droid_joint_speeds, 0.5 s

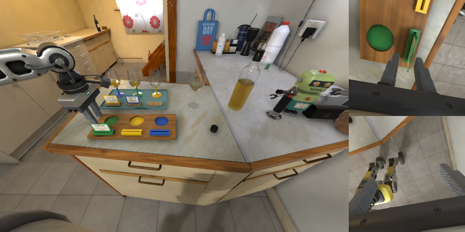R joints 4 136 24 92 -40 109 -161, 310 -347 402, 0 0 -100, 0 -100 0, 110. L joints 123 79 -121 115 -84 89 -44, 365 365 103, 0 0 -100, -98 -19 0, 27. Torso joints 479. Base. Head 12 44. Camera 120 17 406, 71 15 -69, 20 -98 0

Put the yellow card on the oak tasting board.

[0.00, 0.00, 0.00, 0.00, 0.00, 0.00, 0.00, 0.00, -0.25, -0.55, 0.08, -1.05, 0.19, -0.09, -0.55, 0.73, 0.000, 0.000, 0.000, 0.000, 0.00, 0.00]
